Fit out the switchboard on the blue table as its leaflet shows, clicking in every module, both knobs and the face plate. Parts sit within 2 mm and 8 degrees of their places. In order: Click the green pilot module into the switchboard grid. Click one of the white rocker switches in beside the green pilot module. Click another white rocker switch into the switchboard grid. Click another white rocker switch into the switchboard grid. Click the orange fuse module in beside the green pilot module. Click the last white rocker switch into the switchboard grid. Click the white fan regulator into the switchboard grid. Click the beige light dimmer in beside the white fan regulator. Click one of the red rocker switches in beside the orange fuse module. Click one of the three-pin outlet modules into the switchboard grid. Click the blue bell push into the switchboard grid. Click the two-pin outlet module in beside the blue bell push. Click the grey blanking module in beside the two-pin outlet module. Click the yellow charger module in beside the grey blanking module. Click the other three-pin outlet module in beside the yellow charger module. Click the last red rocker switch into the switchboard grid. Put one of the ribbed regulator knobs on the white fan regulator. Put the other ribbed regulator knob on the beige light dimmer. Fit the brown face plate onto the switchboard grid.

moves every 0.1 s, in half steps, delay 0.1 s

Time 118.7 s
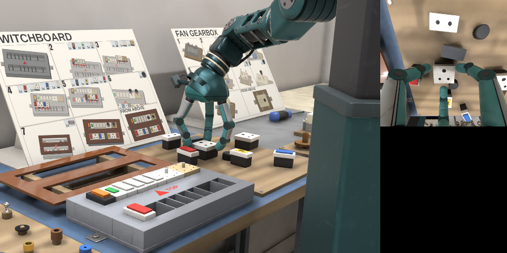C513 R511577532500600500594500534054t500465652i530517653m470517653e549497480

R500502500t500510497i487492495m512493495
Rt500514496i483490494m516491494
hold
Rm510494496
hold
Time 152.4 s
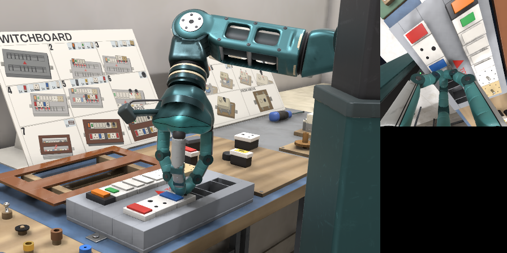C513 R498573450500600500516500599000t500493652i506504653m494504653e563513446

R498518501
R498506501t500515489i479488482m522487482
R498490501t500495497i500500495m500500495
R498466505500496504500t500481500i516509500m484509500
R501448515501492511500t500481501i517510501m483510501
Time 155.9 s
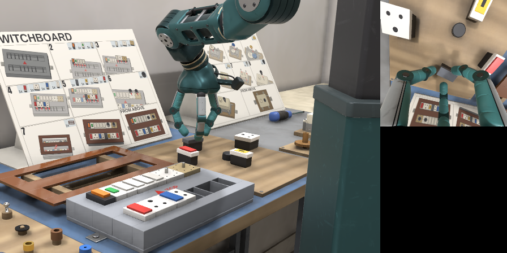C513 R506575545500600500422500438037t500474652i523513652m477513652e532499484

R500512500t500505500
R500506500t500505500i497498500m504498500
Rt500504500i497498500m504498500
Ri497498500m504498500
Rt500501500i499500500m501499500
Rt500505498i493496497m507496497
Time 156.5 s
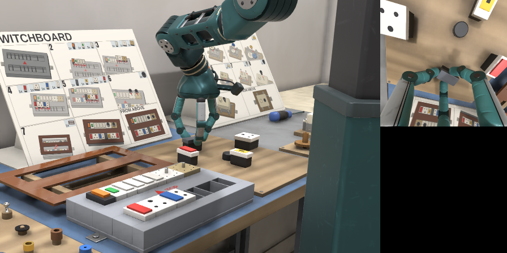C513 R506578545500600501422500438025t500481653i519511653m482510653e531498485

Rt500510495i487493493m513493493
R500498500t500513493i484491491m516491490
R500486500t500512494i485491492m515491491
R500470500t500510495
R501450497
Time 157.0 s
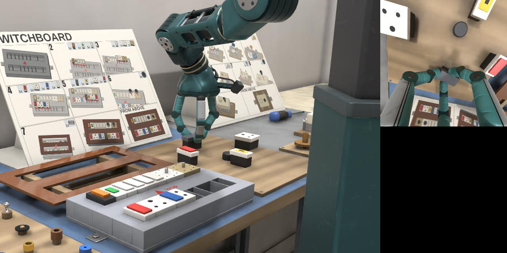C513 R506575545500600501422500438021t500483651i518510651m484509651e532499484

R499436494
R498440477500492500500
R498456454500480500500
R496478422499466498500
R494494394499452498500
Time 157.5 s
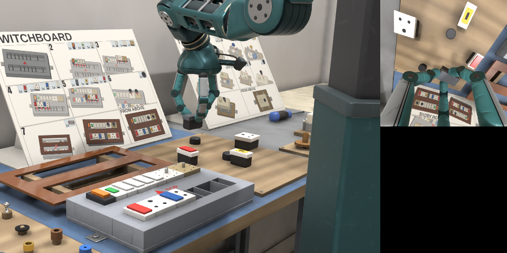C513 R505562536500600501430501428021t500483651i518510651m484509651e537505474

R492502373499442498500
R492502364498434501500
R493502361498430501500
R493502361498426501500
R491502362498420501500
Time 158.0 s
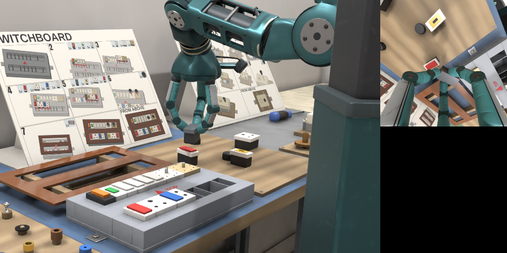C513 R503562505500600501474501403021t500483651i518510651m484509651e552512454

R491502360498416501500
R491504360497412499500
R490506363497410499500
R490514374498414501500
R492524391498422501500
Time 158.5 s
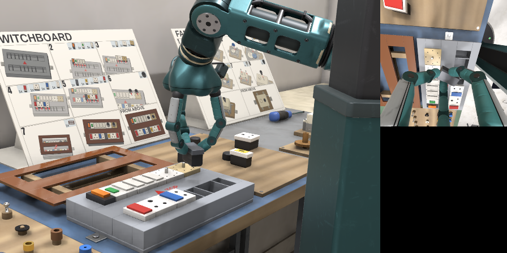C513 R501563470501600502548501412021t500483651i518510651m484509651e573513445

R495526420496442500500
R496520451496464500500
R498510477498482501500
R498504492498494501500
hold
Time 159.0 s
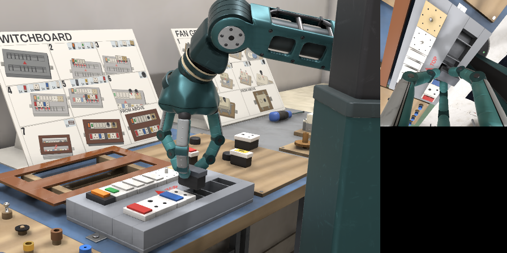C513 R500567456500600501577501436021t500483651i518510651m484509651e579511448

hold
hold
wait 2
R497504499499498498500t500510496i485492492m515493492
R497510499498498496500i485492492m515493492
R498516501i485492492m515493492
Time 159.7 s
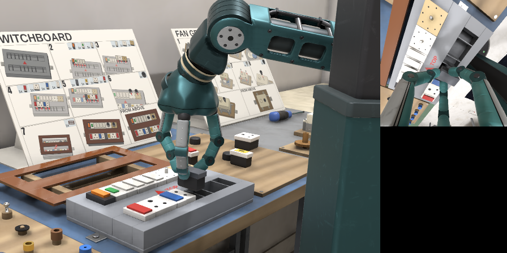C513 R500568455501600500577499436021t500483651i518510651m484509651e579511448

R498518501499500498500i485492492m515493492
R500518500i485492492m515493492
R500516500i485492492m515493492
R500512500i485492492m515493492
R500510500i485492492m515493492
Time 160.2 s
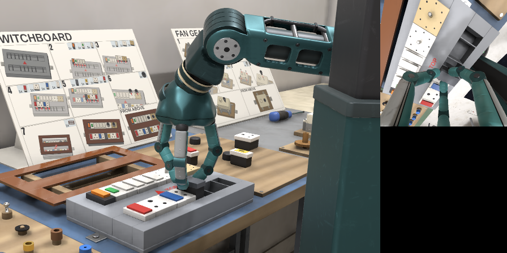C513 R500573456502600499577498436021t500483652i518510651m484509651e578512447

R500506500i485492492m515493492
Ri485492492m515493492
Rm515493492
Rm516493492
Rt500507497i488494495m512495495
Rt500503499i496498498m504498498
Rt500499500i501500500m499500500
Rt500499500
Rt500498500i501501500m499501500
Rt500498500i502501500m498501500
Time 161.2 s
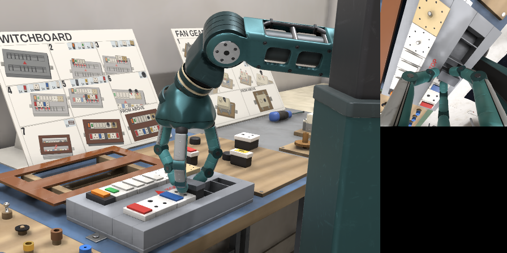C513 R499573456502600499577498436025t500481652i519511652m482510652e578512447

Rt500497500i502501500m498501500
Ri502501500m497501500
Ri501500500
Ri499499500m498501500
R500498500i498499500
R500486500
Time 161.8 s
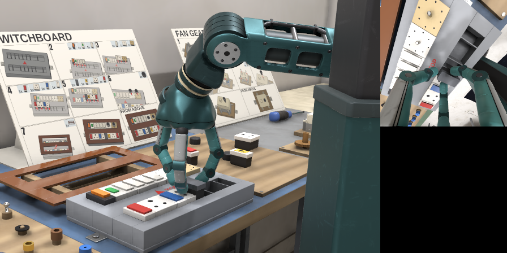C513 R500573456502600499577498436030t500478652i521512652m479512652e578512447

R500476500t500502500i500500501m501500501
R502476499501500502500t500504501i497499501m503498501
R505482497502500504500
R506490495t500505500i496498500m504498500
R506494495t500506500i495497500m505497500
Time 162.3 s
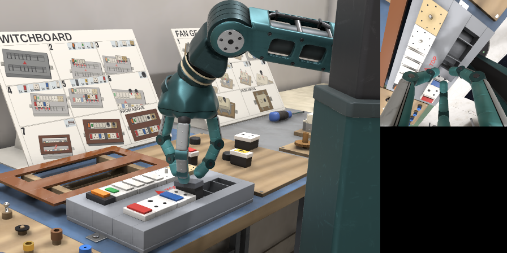C513 R500569455500600500577500436024t500482653i518510653m481511653e579511448

R506498495t500506500
R507500497t500505500i495497500m505497500
R505502497t500506500i495497500m505497500
R503504496t500506500i495497500m505497500
R501506497t500506500i495497500m505497500
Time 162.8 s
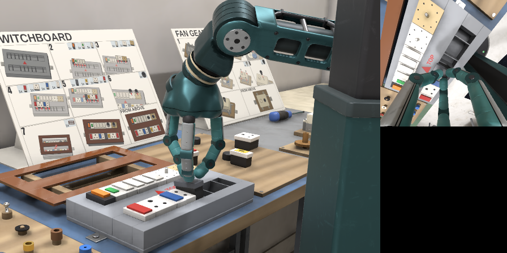C513 R502568454500600500577500436006t500492653i511506653m489506653e581511448

R502508499i495497500m505497500
R500510500i495497499m505497499
R500516500t500503498i497498498m503498498
R500518500t500513493i485491490m515491490
R498518501t500522486i474485480m526485480
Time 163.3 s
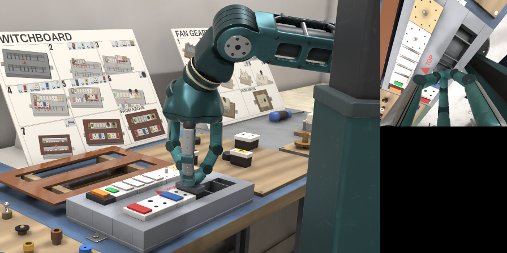C513 R502571454500600500577500436000t500494653i508505653m492505653e581511449

R500524500t500527481i468482472m532482472
R502530499
R502526499
R502518499
hold
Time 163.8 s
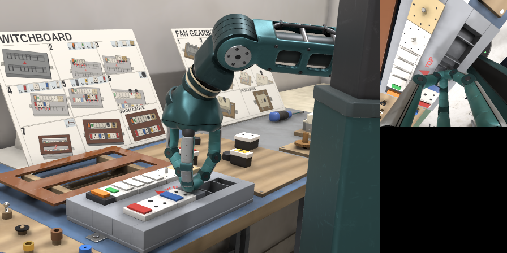C513 R501573454499600501577501436000t500496652i506504652m494504652e581511448

hold
R502504499t500522485i473485477m527485477
R503488501t500505494i489494490m511494490
R503466507499502498500t500486499i510506499m490506499
R505450515500508500500t500479500i517510501m483510501
R516462534500518500500t500481502
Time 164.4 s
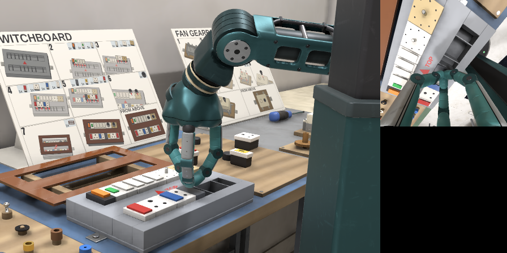C513 R502569455500600500576500436006t500488650i509505650m491505650e581511448

R528484558500530500500
R539498581500544500500
R545500598500552500500
R548500605502556499500
R549500607502558499500
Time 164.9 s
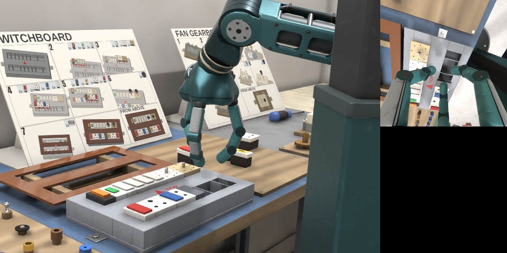C513 R509566471500600499554499416037t500473652i523513652m477513652e584510442

R547500608502558499500
R548500610502554499500
R550500609504550498500
R549502607504546498500
R543516599502538499500
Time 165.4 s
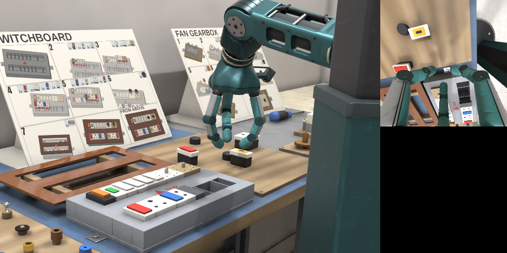C513 R522566498499600499509499400037t500473652i523513652m477513652e573512437

R537530586502530499500
R528528562501522497500
R517518541504514498500
R507508519
hold
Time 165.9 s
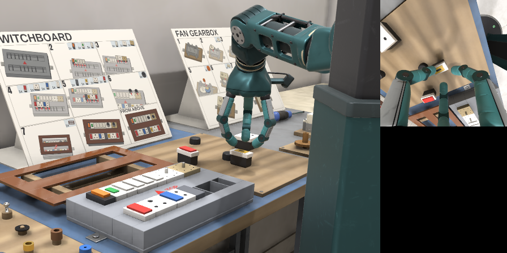C513 R531571517500600499484499401037t500473652i523513652m477513652e564513444

hold
hold
hold
R501510502499500498500
R502520499497500499500
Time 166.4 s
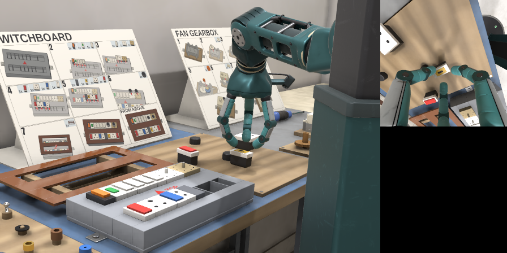C513 R531571518500600501483501401037t500473652i523513652m477513652e564513444

R502526499
R502526499t500503500i498499500m502499500
R500520500t500505500i496498500m504498500
R500514500t500505500
Rt500505500i496498500m504498500
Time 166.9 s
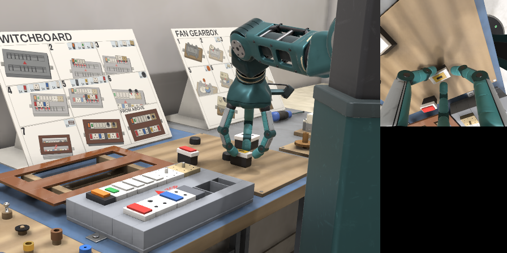C513 R531577518500600499483499401031t500477652i521512652m479512652e563513445

Rt500505500i496498500m504498500
Rt500502499i498499499m503498499
R500500500t500506497i492496496m509495496
Rt500511495i487492493m515492492
Rt500508496i491495495m511494494
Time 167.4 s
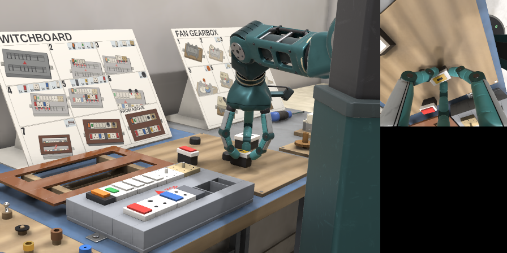C513 R532578518500600499483500401025t500480652i517510652m482511652e563513445

R500498500i493496497
R500486500m510494495
R500470500
R500450500
R498436496
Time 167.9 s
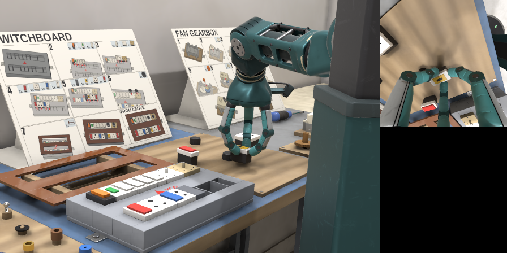C513 R531575518500600500483500401023t500480652i516509651m482510652e563513444

R491442482500504500500
R484456463500506500500t500509496i491495495m511493494
R474476437499510498500t500510495i489494494m513492493
R468492415499510498500t500511495i488493494m515491492
R460500399500510500500
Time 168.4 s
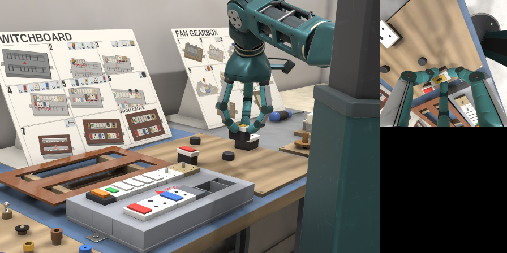C513 R528562511500600500479500402022t500480651i516509651m482510652e566513442

R459500391m514491492
R457500388498502501500m514491492
R455502388
R455502388496496502500
R455504388496492502500
